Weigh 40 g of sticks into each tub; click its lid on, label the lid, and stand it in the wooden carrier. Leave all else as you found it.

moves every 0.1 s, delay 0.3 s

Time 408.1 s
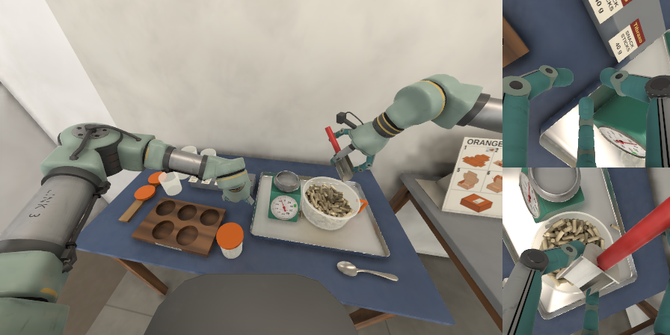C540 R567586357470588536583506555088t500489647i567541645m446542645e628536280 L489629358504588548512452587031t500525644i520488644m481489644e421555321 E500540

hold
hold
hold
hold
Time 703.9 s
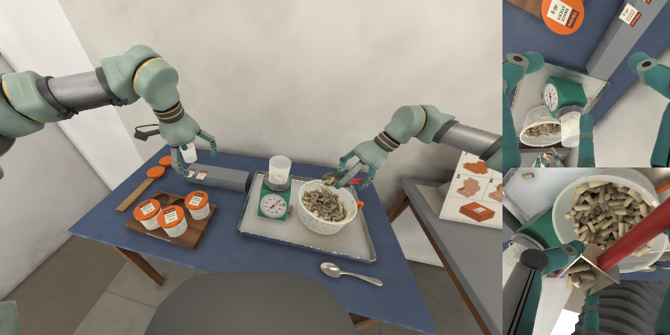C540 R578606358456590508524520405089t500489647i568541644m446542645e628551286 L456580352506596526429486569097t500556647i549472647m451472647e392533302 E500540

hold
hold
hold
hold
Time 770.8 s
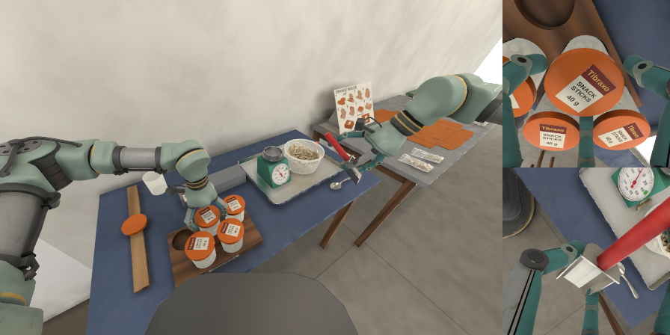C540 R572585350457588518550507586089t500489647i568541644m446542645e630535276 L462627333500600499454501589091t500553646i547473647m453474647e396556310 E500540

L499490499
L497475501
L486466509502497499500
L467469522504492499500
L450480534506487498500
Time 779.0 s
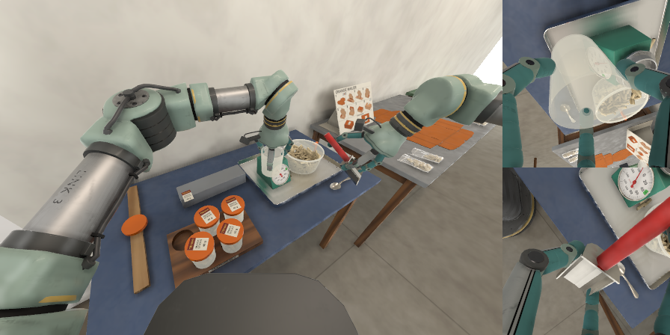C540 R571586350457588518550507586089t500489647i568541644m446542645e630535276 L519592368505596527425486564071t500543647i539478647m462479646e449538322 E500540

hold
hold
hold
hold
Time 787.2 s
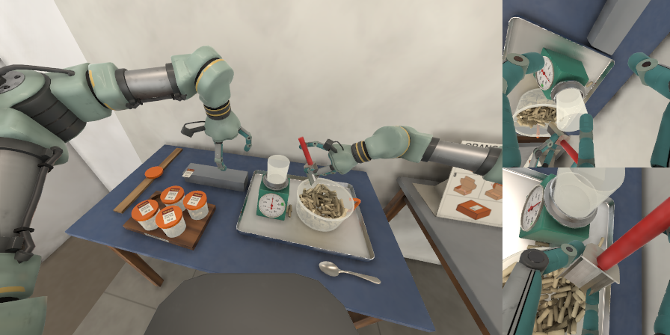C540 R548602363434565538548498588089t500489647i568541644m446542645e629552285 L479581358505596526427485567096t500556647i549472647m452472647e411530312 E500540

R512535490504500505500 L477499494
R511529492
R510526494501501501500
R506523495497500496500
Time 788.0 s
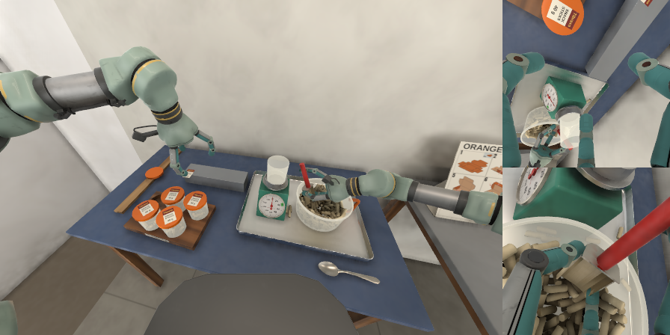C540 R553629360431559541549497587089t500489647i568541644m446542645e631569281 L455581352505596526427485567096t500556647i549472647m452472647e391532302 E500540

R518503484493501492500
R520503482495501495500e506491492 Le501501500
R519503482494500494500
R517504483492500492500
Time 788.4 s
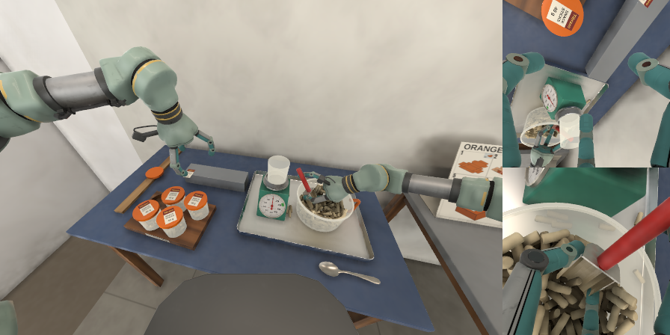C540 R555632358441574532548500588089t500489647i568541644m447542645e629562286 L455581352505596526427486567096t500556647i549472647m452472647e392532302 E500540

R516504484491501491500
R515503485491501491500
R514500485491501491500
R513495487492500492500
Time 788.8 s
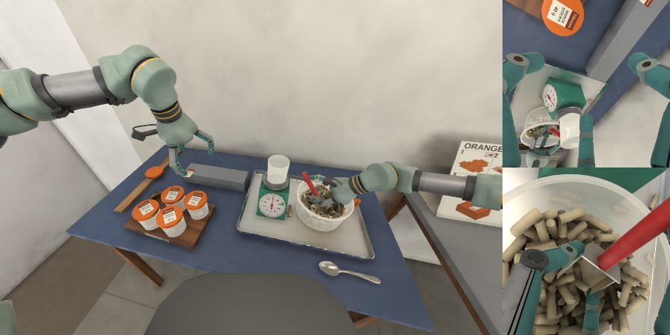C540 R561632354446579528548502588089t500489647i568541644m447542645e630557284 L455580352505596526427485567096t500556647i549472647m452472647e392531301 E500540

R511490488493500492500
R508485491493500492500e497491503
R505483493492501491500
R502482497491501490500
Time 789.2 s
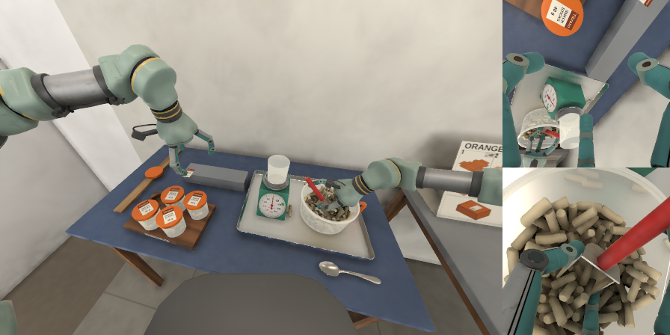C540 R566633349454587520549506587089t500489647i568541644m447542645e630554283 L455580352505596526427486567096t500556647i549472647m452472647e392531301 E500540

R500481499490501488500
R497481501489500487500
R495481503488500487500
R492480506486500485500
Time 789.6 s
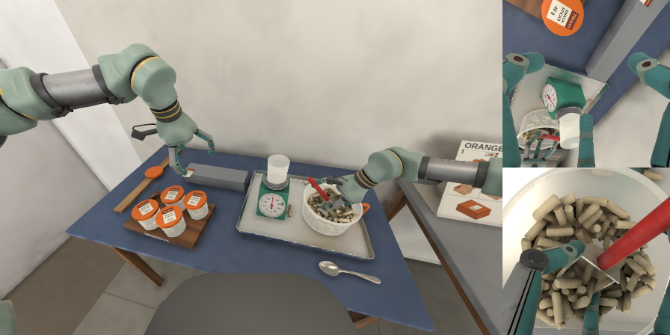C540 R569629346463592513550508586089t500489647i568541644m447542645e629549285 L455580352505596526427485567096t500556647i549472647m452472647e392531301 E500540

R489480509484500482500e454481542
R485481512482500479500e441481548
R481482515481500478500e432488550
R484482515482510482500e440495541
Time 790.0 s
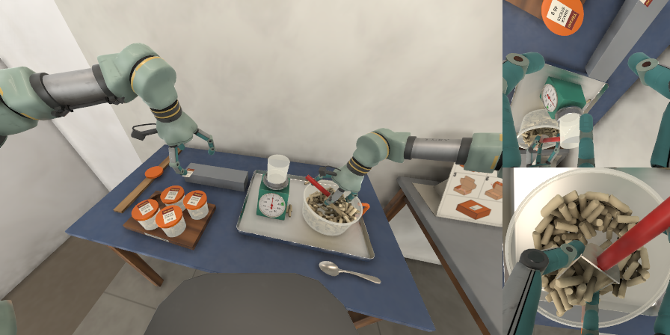C540 R568623347477597500552513585089t500489647i568541644m446542645e620542293 L455580352505596526427485567096t500556647i549472647m452472647e392531301 E500540

R492480514485525488500e457503529
R502480512488539492500
R507480511489545494500
R510483510490546495500
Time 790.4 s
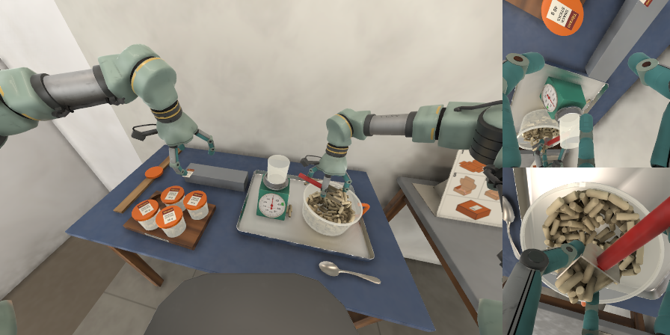C540 R563618351501598478557517580089t500489647i568541644m446542645e601536308 L455580352505596526427485567096t500556647i549472647m452472647e392531301 E500540

R510484509491547496500
R512487507494547497500e510513498
R514490506497547499500
R516493503499547500500
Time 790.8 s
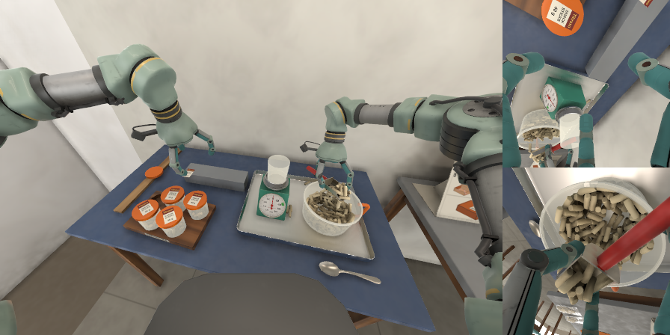C540 R564611356495594465589520542089t500489647i568541644m446542645e594538312 L455580352505596526427485567096t500556647i549472647m452472647e392531301 E500540

R518494501500547500500
R518495499500548500500
R518496497500548501500
R518496495500548502500
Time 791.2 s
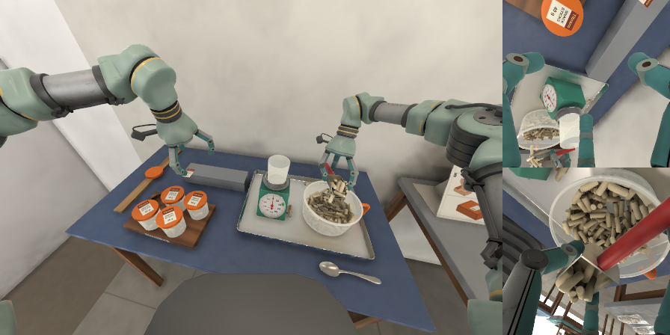C540 R568608358478592468597519487089t500489647i568541644m446542645e601541309 L455580352505596526427486567096t500556647i549472647m452472647e392531301 E500540

R519496493499548503500
R519496491498548503500
R518496490498547503500
R513496492499536503500
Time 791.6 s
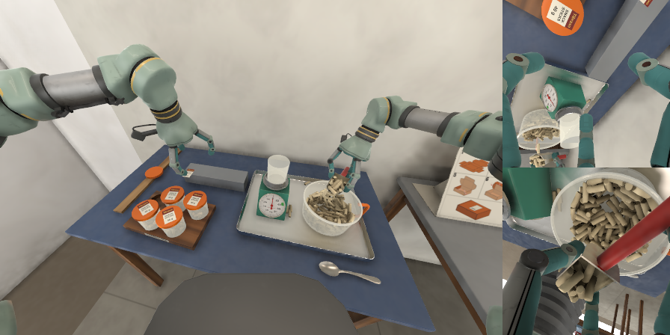C540 R574607359463592485575520437089t500489647i568541644m446542645e615544299 L455580352505596526427486567096t500556647i549472647m452472647e391531301 E500540

R507496495499521502500
hold
hold
hold
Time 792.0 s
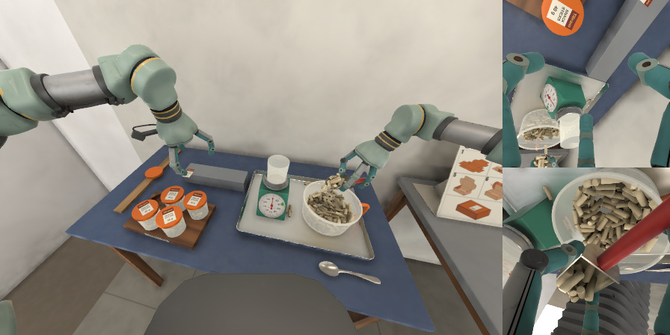C540 R580606357457590505532521408089t500489647i568541644m446542645e627547286 L455580352505596526427485567096t500556647i549472647m452472647e391531301 E500540

hold
hold
R499498498
R498498498
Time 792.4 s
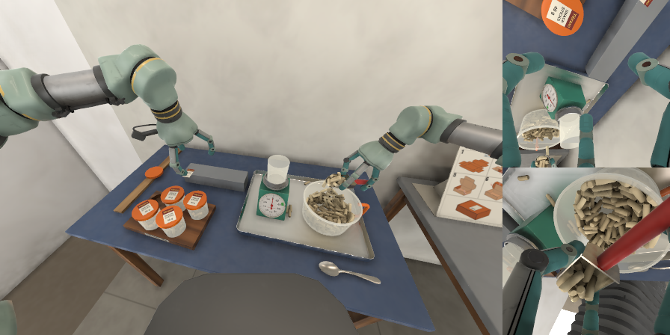C540 R581606357456590508525520405089t500489647i568541644m446542645e628547285 L455580352505596526427486567096t500556647i549472647m452472647e392531301 E500540

hold
hold
hold
R489491504
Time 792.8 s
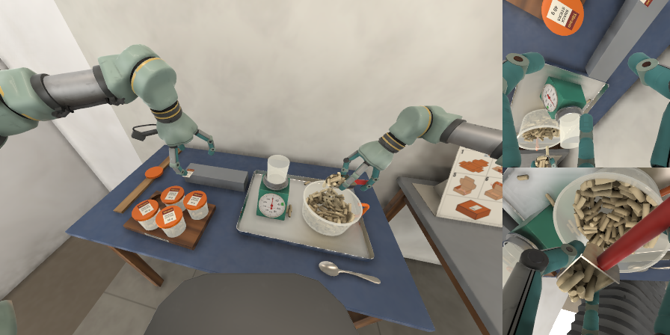C540 R581606357456590508525520405089t500489647i568541644m446542645e628547285 L455580352505596526427485567096t500556647i549472647m452472647e391531301 E500540

R479482510500499499500
R467472517500498499500e475482528
R460467521500497499500 L498499499
R456465523500496500500
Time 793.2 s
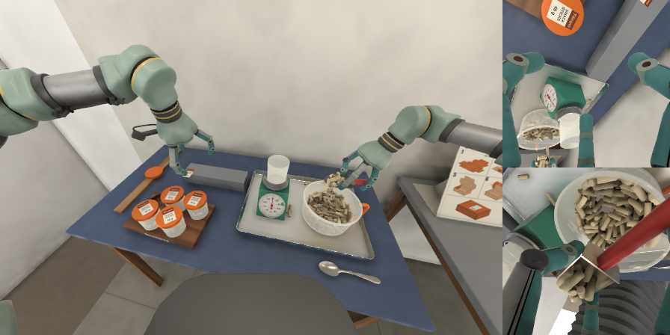C540 R579605357456590507525520405089t500489647i568541644m446542645e628547285 L455580352505596526427485567096t500556647i549472647m452472647e391531301 E500540

R454464524501496500500
R455463524501496500500
R455463524501496500500
R455465523500496500500
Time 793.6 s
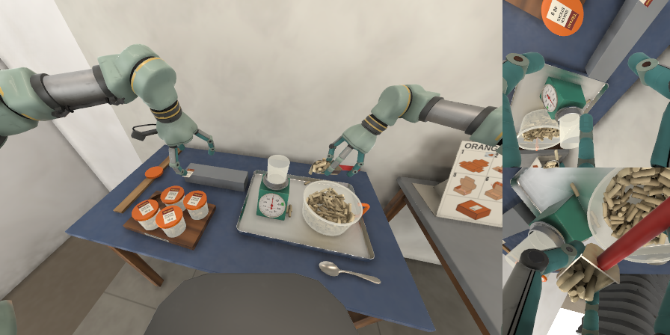C540 R566595365457590506529520406089t500489647i568541644m446542645e620540294 L455580352505596526427485567096t500556647i549472647m452472647e392531301 E500540

R455470523500496500500
R460487520500497500500
R469507516500498500500
R482524509
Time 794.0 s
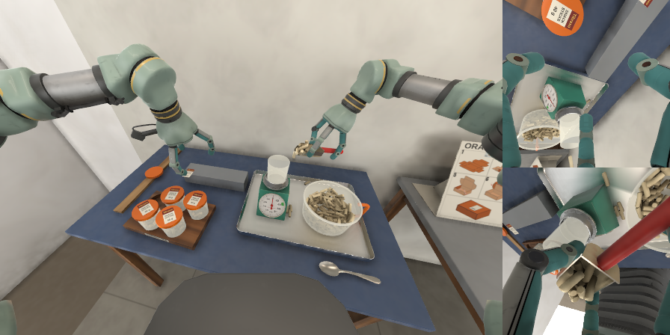C540 R551583373457590504534520408089t500489647i568541644m446542645e606534304 L455580352505596526427485567096t500556647i549472647m452472647e391531301 E500540

R491528504501499498500
R493516500505497487500
R488501498509495474500
R484488496513495465500
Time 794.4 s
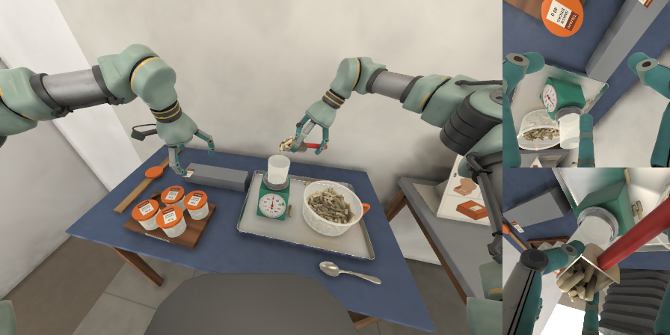C540 R541585379457590502536520409089t500489647i568541644m446542645e595534311 L455580352505596526427486567096t500556647i549472647m452472647e392531301 E500540

R483484494514497461500
R486484494514499462500
R488485494513500463500
R492487496512500468500e444470498
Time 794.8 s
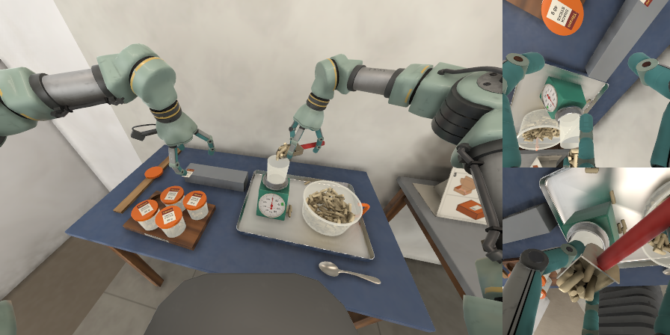C540 R538587379483598511546517413089t500489647i568541644m446542645e587529312 L455580352505596526427485567096t500556647i549472647m452472647e391531301 E500540

R493489496510500473500
R494490496508500478500
R493491495507500481500
R492492495506500482500e464497500
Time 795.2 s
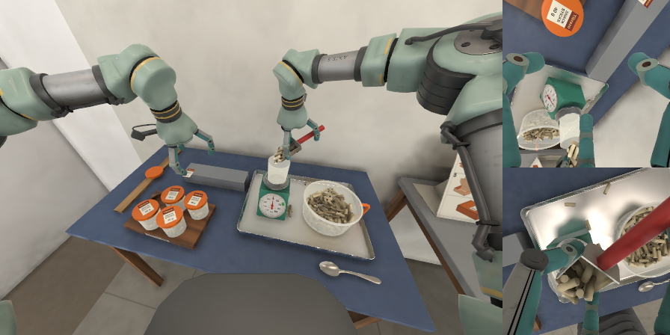C540 R535582378524594526552510415089t500489647i568541644m446542645e571516311 L455580352505596526427486567096t500556647i549472647m452472647e392531301 E500540

R491492495506500483500e467501502
R494495496504500487500e476504503
hold
R501499498501500498500
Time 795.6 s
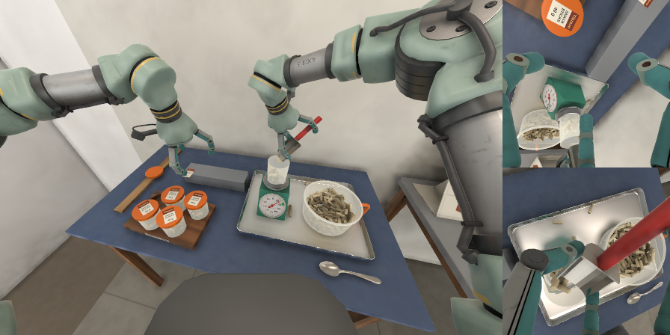C540 R533579377545583533554505416089t500489647i568541644m446542645e558510310 L455580352505596526427486567096t500556647i549472647m452472647e392531301 E500540

hold
hold
hold
hold
